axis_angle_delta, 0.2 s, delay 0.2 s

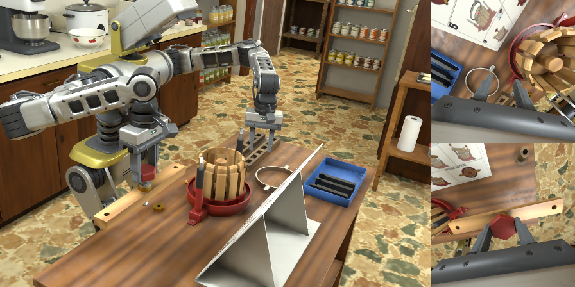R 386 -393 278, 0 0 -100, -3 -100 0, 48. L 489 69 185, 0 0 -100, -95 -33 0, 45. Base. Camera 891 -1066 764, -40 81 -44, 88 47 7

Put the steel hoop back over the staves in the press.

right position: 0.0 0.0 0.2; rotation: -0.53 0.85 0.06 0.1; gripper: 3.8
left position: 2.6 4.3 -9.1; rotation: -0.01 0.01 -1.00 16.7
base: 0.0 0.0 0.0
